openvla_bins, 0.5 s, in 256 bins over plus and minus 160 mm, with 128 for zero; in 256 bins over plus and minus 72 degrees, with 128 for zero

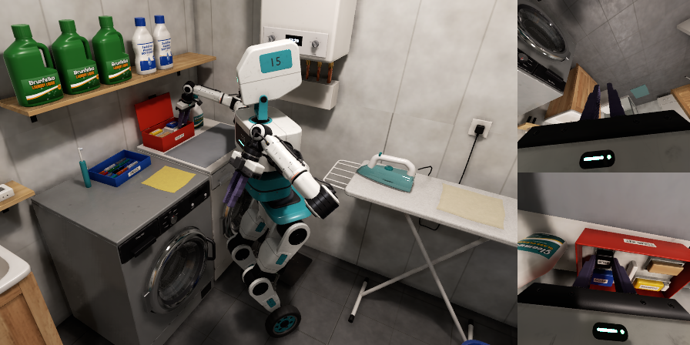R -477 -301 2155, -29 74 61, -48 44 -76, 39. L -102 101 1190, -42 89 16, 61 41 -67, 18. Base. Camera 939, 3 -86 -51

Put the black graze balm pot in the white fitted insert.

128 133 131 128 128 128 97 128 128 128 128 128 128 35 128 128 128
